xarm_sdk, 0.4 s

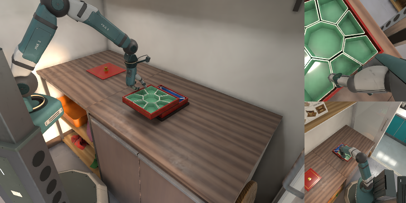R 433 -366 98, 57 -20 -80, -75 27 -60, 0, tips 62 37 118, 22 52 123, 5 40 64. Base. Camera -480 -671 640, 81 20 -56, 24 -97 1
arm.set_servo_cartesian([432.8, -366.1, 98.3, -143.1, 0.0, -109.5])
arm.set_gripper_position(0)
arm.move_thumb(61.9, 36.7, 117.7)
arm.move_index(21.6, 51.6, 123.3)
arm.move_middle(5.5, 39.9, 64.4)
base.move(0.0, 0.0, 0.0)

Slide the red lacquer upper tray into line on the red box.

arm.set_servo_cartesian([414.7, -366.6, 125.4, -143.1, 0.0, -101.4])
arm.move_thumb(53.6, 41.3, 119.3)
arm.move_index(21.0, 48.0, 121.1)
arm.move_middle(5.5, 39.8, 64.4)
